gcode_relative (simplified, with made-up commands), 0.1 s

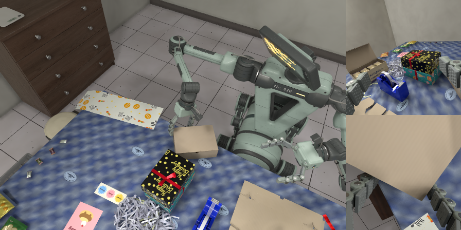R 411 -374 48, 24 -3 -97, 80 -55 22, 86. L 510 5 252, 61 -79 -7, -79 -62 -1, 116. Camera 974 -117 972, -54 -28 -79, -47 88 1

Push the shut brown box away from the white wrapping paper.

T1 G91 G1 X-1.0 Y17.5 Z-0.3 A0.0 B-0.1 C-2.8 S86.0
